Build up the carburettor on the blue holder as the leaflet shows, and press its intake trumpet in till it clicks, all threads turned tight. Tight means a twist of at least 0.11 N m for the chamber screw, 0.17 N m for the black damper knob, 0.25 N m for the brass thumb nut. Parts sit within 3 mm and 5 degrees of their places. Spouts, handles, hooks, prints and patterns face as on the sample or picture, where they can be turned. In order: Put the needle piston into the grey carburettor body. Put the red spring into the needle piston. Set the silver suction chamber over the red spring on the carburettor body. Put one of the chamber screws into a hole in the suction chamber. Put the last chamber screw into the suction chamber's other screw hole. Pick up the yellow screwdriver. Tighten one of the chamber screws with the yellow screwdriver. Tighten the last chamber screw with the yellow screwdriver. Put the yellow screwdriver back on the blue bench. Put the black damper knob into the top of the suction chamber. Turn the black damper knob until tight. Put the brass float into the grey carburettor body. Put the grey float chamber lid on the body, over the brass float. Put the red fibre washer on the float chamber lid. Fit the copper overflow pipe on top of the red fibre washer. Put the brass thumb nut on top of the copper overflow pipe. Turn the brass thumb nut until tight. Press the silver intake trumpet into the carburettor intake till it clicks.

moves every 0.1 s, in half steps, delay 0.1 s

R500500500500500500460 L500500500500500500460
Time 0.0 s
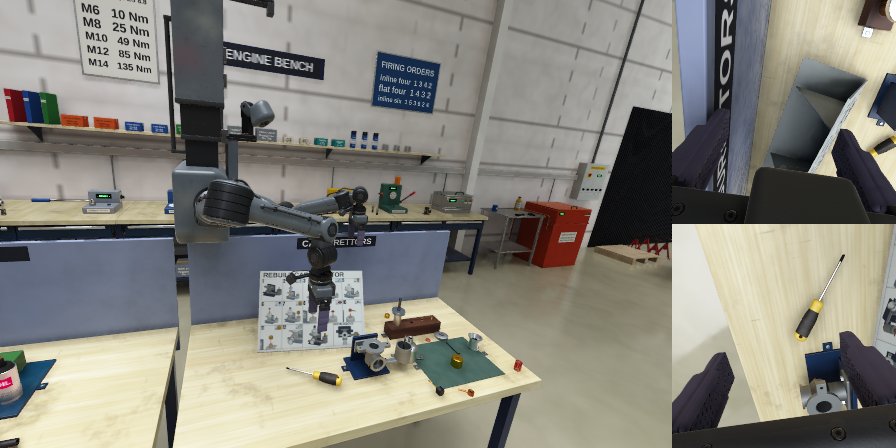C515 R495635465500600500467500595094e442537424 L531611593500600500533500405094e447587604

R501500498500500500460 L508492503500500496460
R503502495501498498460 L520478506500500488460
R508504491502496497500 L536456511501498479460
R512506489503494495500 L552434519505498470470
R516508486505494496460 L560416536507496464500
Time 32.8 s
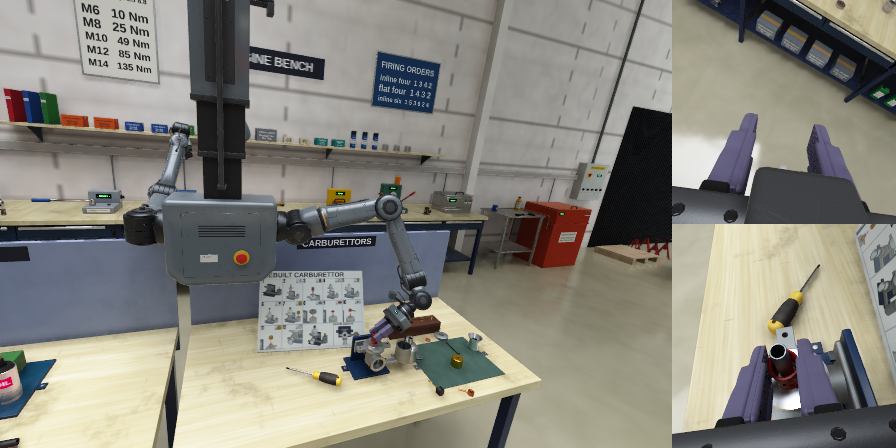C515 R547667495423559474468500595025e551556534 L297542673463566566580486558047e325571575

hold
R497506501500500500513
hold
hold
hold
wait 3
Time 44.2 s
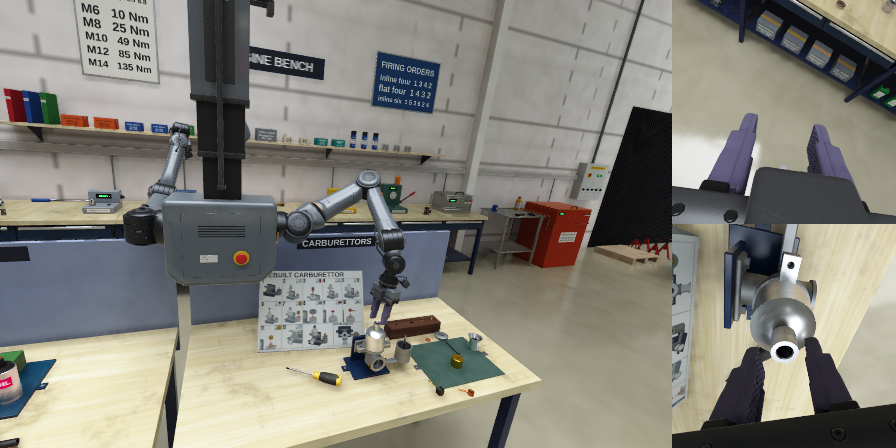C515 R551650499486598488564500423038e534538565 L297542673463566566580486558047e325571575

R576518582505512489500
R584530592506512487500
R587534594507512485500e502502501
R587538594507514485500e508512503
R585540593507514485500
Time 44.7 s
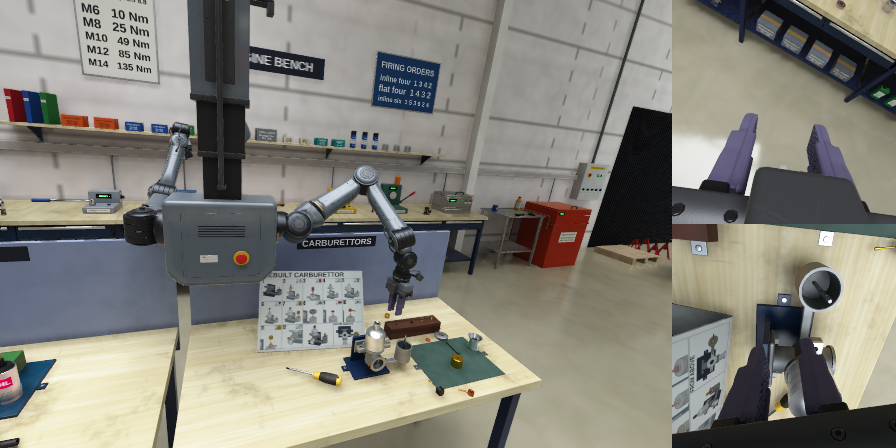C515 R573656522496600494555497416029e533538565 L297542673463566566580486558047e325571575

R585540593507514485500
R584542592507512485500
R584542592509512487500
R585544590509514487500
R585546590509514487500
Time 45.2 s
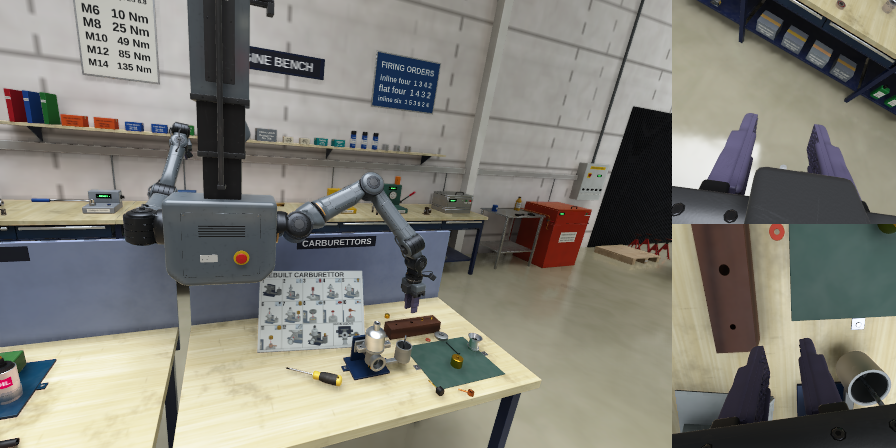C515 R597667547508600500543497410029e539545562 L297542673463566566580486558047e325571575

R581548588509512487500
R573550578509510487500
R562552566508510488500
R541548543504506493500
R521540519502502497500
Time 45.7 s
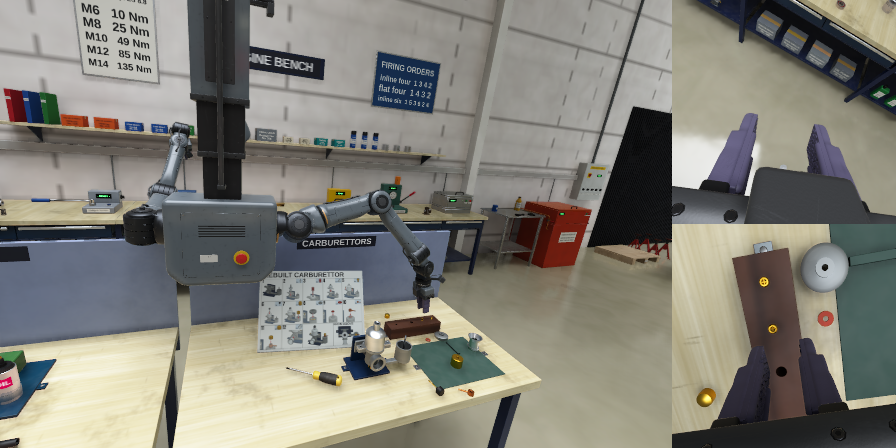C515 R617680569519598506533500405029e547561557 L297542673463566566580486558047e325571575

R509524504
hold
R500500500
hold
hold
hold
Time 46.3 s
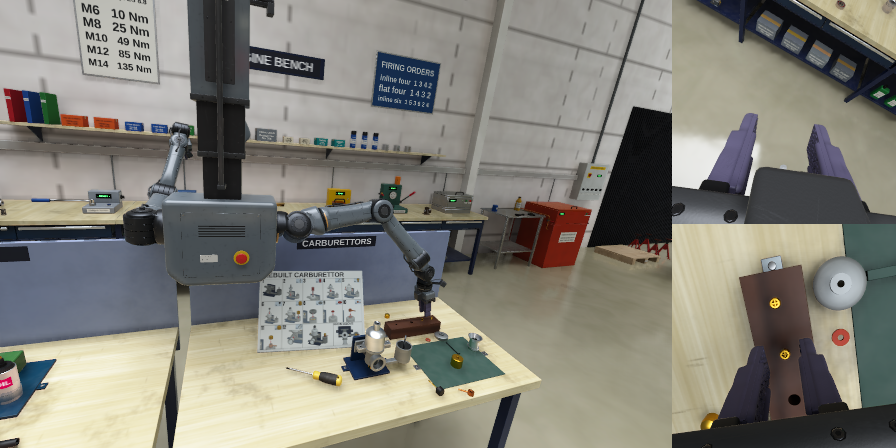C515 R619684570520598507532500405029e548564557 L297542673463566566580486558047e325571575

hold
R498502499
hold
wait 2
R499512502
R501524503
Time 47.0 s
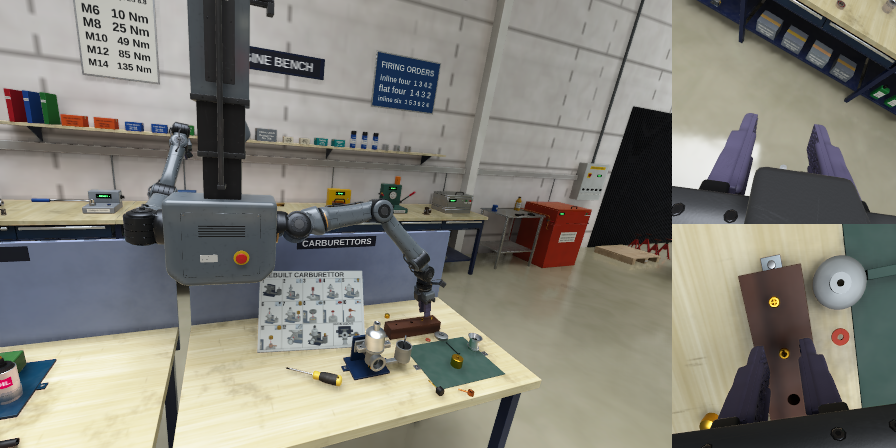C515 R619686570520598507533500405029e548565556 L297542673463566566580486558047e325571575

R499532502
R499530502
R500520500
R502508501
hold
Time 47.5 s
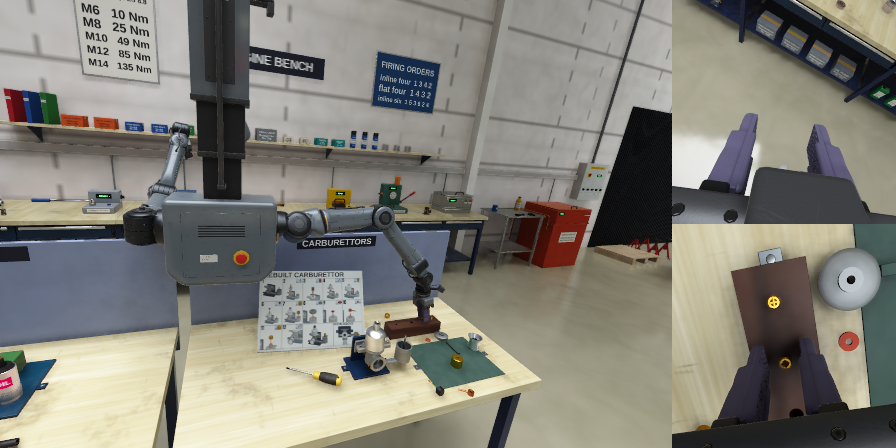C515 R619692571520598507533500405029e549570555 L297542673463566566580486558047e325571575

hold
R498502499500500500480
hold
hold
hold
hold
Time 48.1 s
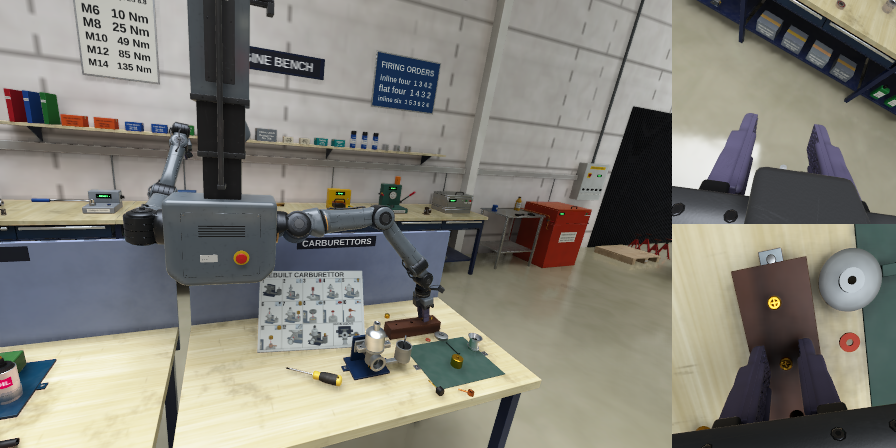C515 R619692571520598507533500405011e549570555 L297542673463566566580486558047e325571575

hold
hold
R500500500500500500497
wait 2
R500480500
R499462494
R490454479499496502500
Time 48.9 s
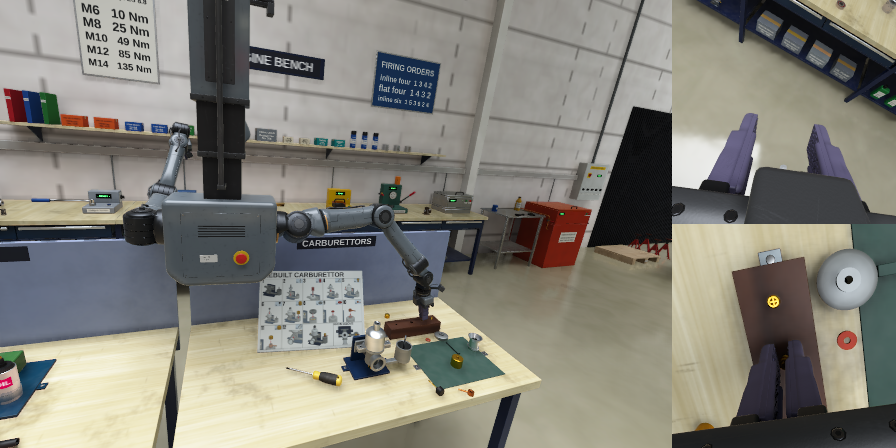C515 R618688570520598507533500405011e548567556 L297542673463566566580486558047e325571575

R477460454495492504500
R462472423494488506500e485464516
R447482397493486507500
R439484387493488507500
R438482389496492507500
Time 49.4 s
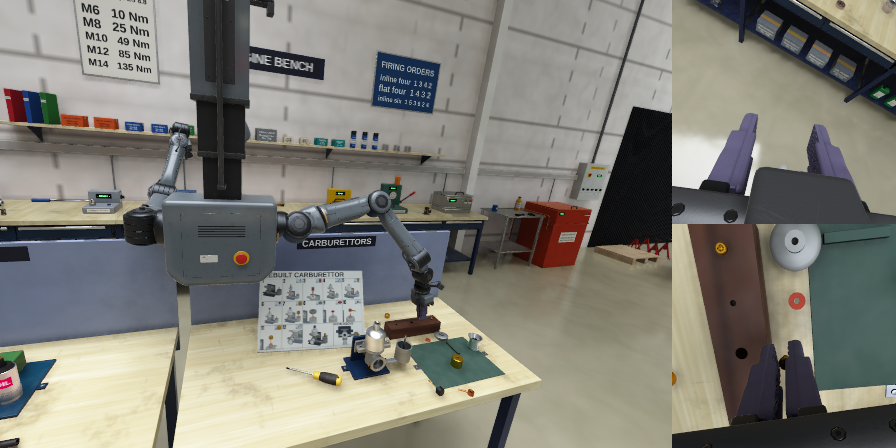C515 R605679545514599503543497410011e545556559 L297542673463566566580486558047e325571575

R436478392
R433472397500498504500
R428466401
R426462405502502501500
R423458410504508498500
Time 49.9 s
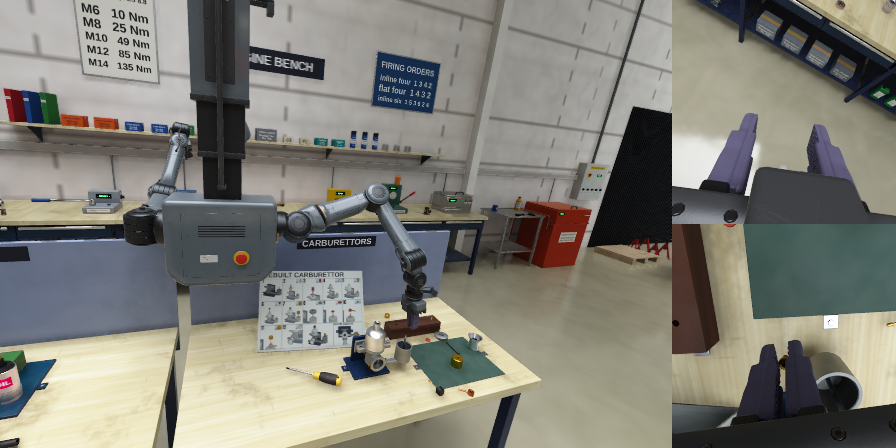C515 R585670517513599504543498410011e543551559 L297542673463566566580486558047e325571575

R420456417505510496500
R422460429506512494500
R426470441507514493500
R445492460504510493500
R468512479502506497500
